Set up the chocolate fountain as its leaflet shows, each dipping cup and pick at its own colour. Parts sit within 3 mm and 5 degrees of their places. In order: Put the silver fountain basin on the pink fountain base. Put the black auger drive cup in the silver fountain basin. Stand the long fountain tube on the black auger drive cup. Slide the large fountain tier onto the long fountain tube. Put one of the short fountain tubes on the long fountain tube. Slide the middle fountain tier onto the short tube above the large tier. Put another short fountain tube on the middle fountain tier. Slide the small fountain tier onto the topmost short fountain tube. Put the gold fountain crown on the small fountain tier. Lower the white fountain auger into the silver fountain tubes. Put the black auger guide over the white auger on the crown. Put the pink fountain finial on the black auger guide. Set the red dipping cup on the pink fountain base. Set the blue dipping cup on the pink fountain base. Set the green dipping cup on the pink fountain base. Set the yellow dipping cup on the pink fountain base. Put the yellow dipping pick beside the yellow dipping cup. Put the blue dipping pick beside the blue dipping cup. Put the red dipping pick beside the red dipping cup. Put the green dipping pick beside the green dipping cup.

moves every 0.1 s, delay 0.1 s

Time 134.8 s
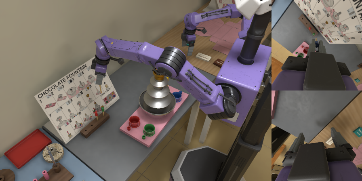C545 R582739583500600500479500598094e665676595 L457711480478598499503502600014e533641430

L545499558501517500500e512494517
L546502556501517500500e512495517
L549503553501517500500e512495516
L553506549501517500500e514493515
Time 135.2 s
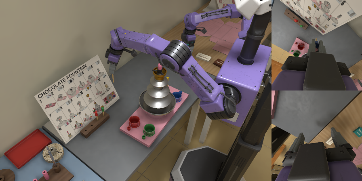C545 R582739583500600500479500598094e665676595 L472711500478598504523501597014e538638436

L557508544501517500500e516491513
L560511538500517501500e517490511
L563513532500517501500
L565516525500517500500
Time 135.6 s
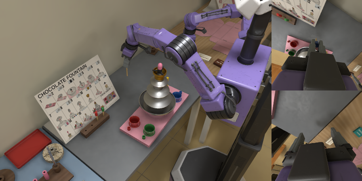C545 R582739583500600500479500598094e665676595 L491714514479597508541501591014e543636441

L567518519501518500500
L568520512501518500500
L569522506501518500500
L569523501501517500500e517490498
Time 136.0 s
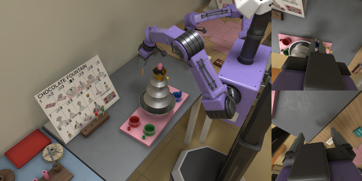C545 R582739583500600500479500598094e665676595 L513720521480597513559501581014e550631442

L569523498500517500500e516491499
L568524497500517500500
L568524497500517500500
L568526497500517499500
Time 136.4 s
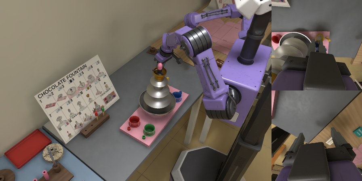C545 R582739583500600500479500598094e665676595 L536728521482597517574501568014e556628442

L567527497500517499500
L564529497500516500500
L559530497501516500500e518502519
L546529497501513500500e509506518
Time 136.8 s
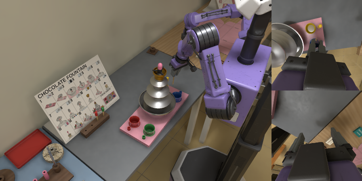C545 R582739583500600500479500598094e665676595 L558737520486597521585501552014e564626446

L532524498501510499500e499508515
L517516499500506499500e496507510
Le496504505
hold
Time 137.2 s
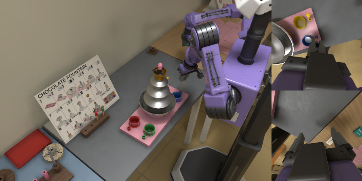C545 R582739583500600500479500598094e665676595 L568744520488597523590501543014e566628452

hold
L500500500
hold
Le494502499
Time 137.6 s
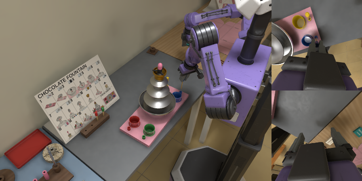C545 R582739583500600500479500598094e665676595 L569745520489597522591501542014e565629452

Le481506497
Le468511496
Le460516494
Le456521494
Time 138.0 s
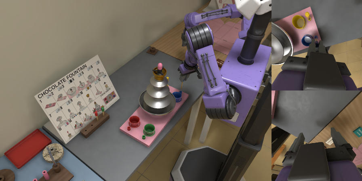C545 R583739583500600500479500598094e665676595 L569745520489597522591501542014e561630452

Le455526494
L500505500e463525498
L500513500e478520505
L500518500
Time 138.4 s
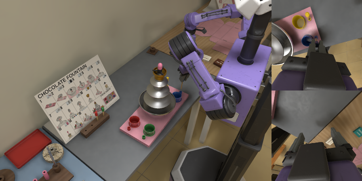C545 R582739583500600500479500598094e665676595 L569746520489597522591501542014e546638450

L500519500
L500518500499500500500
L501519500
L500519500
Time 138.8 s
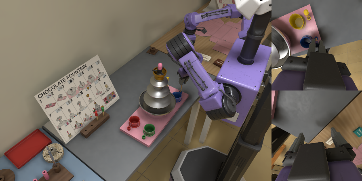C545 R582739583500600500479500598094e665676595 L569752520489597522591501542014e544642453

L500520500
L500515500
hold
L500503500
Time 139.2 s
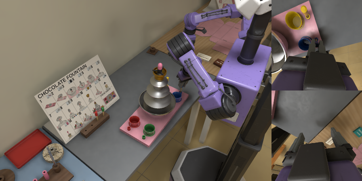C545 R582739583500600500479500598094e665676595 L569758520489597521591501542014e546644457

hold
hold
L500500500500500500509
hold
L500500500500500500510
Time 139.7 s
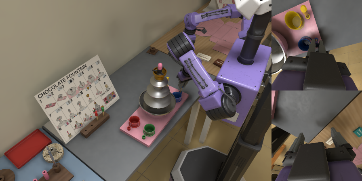C545 R582739583500600500479500598094e665676595 L569758520489597521591501542014e546644458

hold
hold
hold
hold
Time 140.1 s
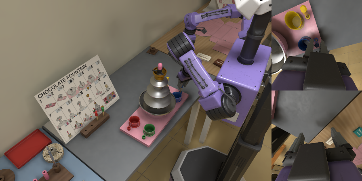C545 R582739583500600500479500598094e665676595 L569758520489597521591501542024e546644458

L500500499500500500493
hold
hold
hold
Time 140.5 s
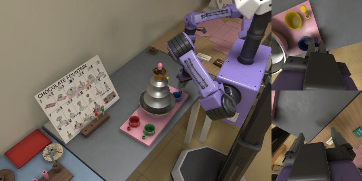C545 R582739583500600500479500598094e665676595 L569758520489597521591501542017e546644458

hold
L500500500500500500513
hold
hold
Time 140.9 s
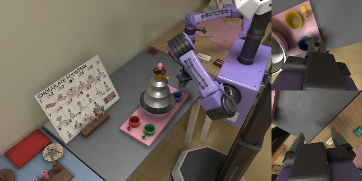C545 R582739583500600500479500598094e665676595 L569758520489597521591501542028e546644458

hold
hold
L500492500e496498494
L500480500e495494487
L498464500500498500500e495487478
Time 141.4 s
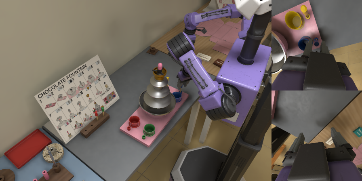C545 R582739583500600500479500598094e665676595 L569757520489597521591501542030e546644458

L494451500500493500503e497482471
L482445502500489500500e496482467
L467447503500485500500e493486466
L451457505500483499500e489493470
